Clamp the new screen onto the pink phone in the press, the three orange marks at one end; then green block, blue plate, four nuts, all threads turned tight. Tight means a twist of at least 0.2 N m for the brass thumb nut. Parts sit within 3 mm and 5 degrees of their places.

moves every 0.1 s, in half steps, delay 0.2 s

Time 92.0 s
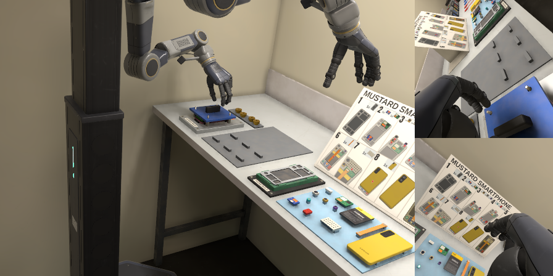C525 R590575510500600500586500551096t515488623i521606624m504606625r487607622l472604602e560518567 L529647654521597508432509573042t515482625i524425626m506424625r490460566l479461559e458608613

L597510511482408506500
L595528512487410507500e536494495
L583540511491414507500e551490483
L563546506493418507500e557488469
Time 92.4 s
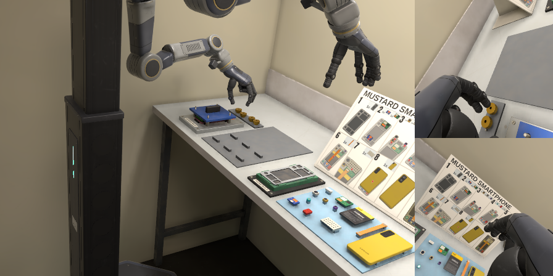C525 R590575510500600500586500551096t515488623i521606624m504606625r487607622l472604602e560518567 L552649657509600503401509505042t515482625i524425626m506424625r490460566l479461559e463607612

L545548504495424507500e559486463
L524536500497436506500e548486472
L506522497499450506500
L498512500500472504500
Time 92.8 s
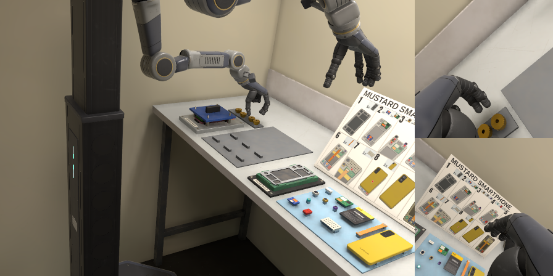C525 R590575510500600500586500551096t515488623i521606624m504606625r487607622l472604602e560518567 L564658658503600500412503453042t515482625i524425626m506424625r490460566l479461559e472605607

L496504500
hold
hold
L498508500t500495500i500505500m500504500
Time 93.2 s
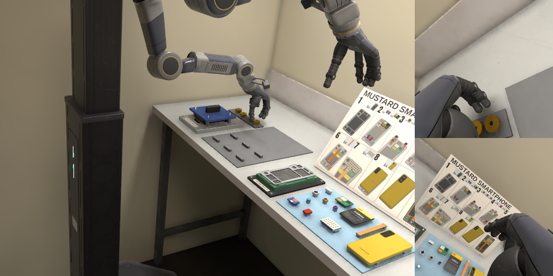C525 R590575510500600500586500551096t515488623i521606624m504606625r487607622l472604602e560518567 L565661658500600500425500434042t515482625i524425626m506424625r490460566l479461559e476604605

L498516500t500487500i500513500m500512500
L498518500t500487500i500513500m500512500
L498516500t500498499i500502499m500501499
L498510500t500493498i499504499m500503499r500500499l500500499
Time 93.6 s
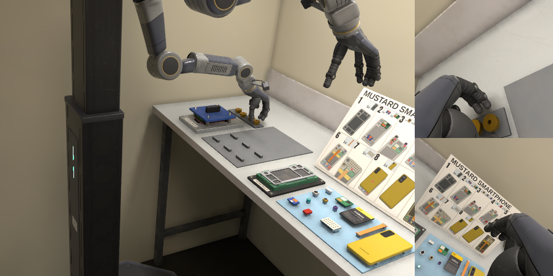C525 R590575510500600500586500551096t515488623i521606624m504606625r487607622l472604602e560518567 L565664658500600500425500434028t515475625i524433626m506431626r490460566l479461559e476604605

L496504500t501488496i499505498m500505498r500500497l500500497
Lt501485496i499508498m500508498l501500497
Li499507498r500500497
Lr500500497l501499498
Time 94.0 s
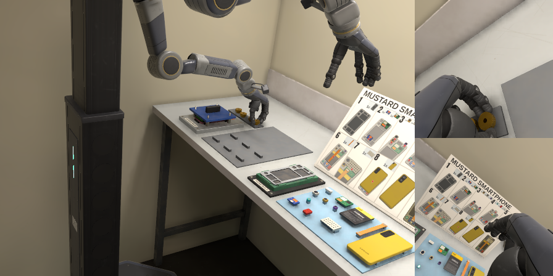C525 R590575510500600500586500551096t515488623i521606624m504606625r487607622l472604602e560518567 L565666658500600500425500434019t515469624i524436625m506435625r490460564l478461558e476604605

L498496500l500500498
L498488500r500500497l500500498
L496474498r500500497l500500498
L481452494
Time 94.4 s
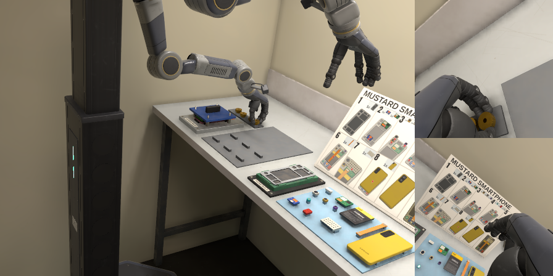C525 R590575510500600500586500551096t515488623i521606624m504606625r487607622l472604602e560518567 L565666658500600500425500434018t515469624i524437625m506435625r491460561l479460555e476604605

L463436487500496500500r500499498l500499498
L440436481500480500500
L423444475498462500500
L417458473498438500500r499499499l500499499
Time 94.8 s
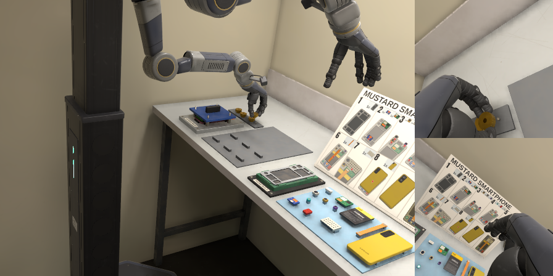C525 R590575510500600500586500551096t515488623i521606624m504606625r487607622l472604602e560518567 L560654656500600500427500431018t515469624i524437625m506435625r491460558l479460553e468606604

L421472475500416500500
L436486480500408502500
L453496486498408502500t502488497m500506498r500499499l500499499
L475500492498408502500
